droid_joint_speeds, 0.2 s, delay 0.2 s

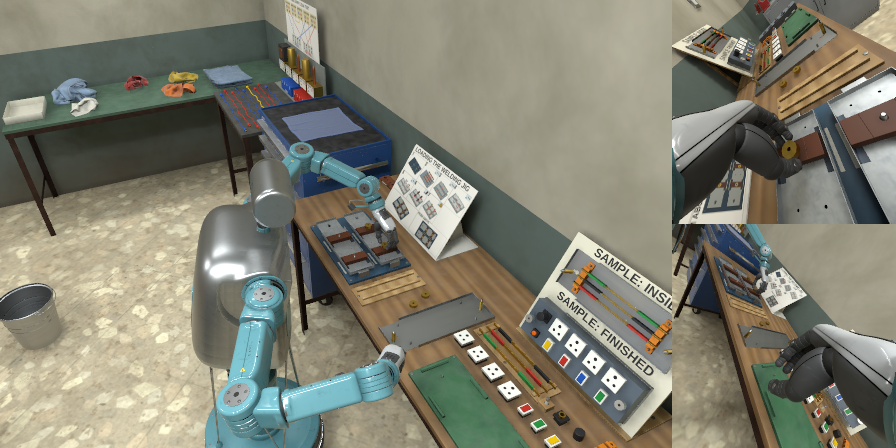R joints 101 106 -75 105 137 -73 -58, 391 -437 192, 15 21 -97, 55 79 26, 22, tips 15 29 124, 22 65 125, 4 65 125. L joints 122 61 -118 104 111 -42 -25, 534 242 66, 0 1 -100, -54 84 1, 31, tips 15 -23 125, 24 -69 125, 6 -69 126. Torso joints 202. Base. Camera 173 -1203 1198, 10 81 -57, 99 -15 -4

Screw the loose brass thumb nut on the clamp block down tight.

[0.00, 0.00, 0.06, -0.01, 0.01, -0.03, 0.03, 0.77, 0.000, 0.000, 0.000, 0.000, 0.000, 0.000, 0.000, 0.000, 0.000, 0.15, -0.05, -0.06, 0.49, -1.59, -0.45, 2.68, 0.68, 0.000, 0.000, 0.000, 0.000, 0.000, 0.000, 0.000, 0.000, 0.000, -0.014, 0.000, 0.000, 0.00]
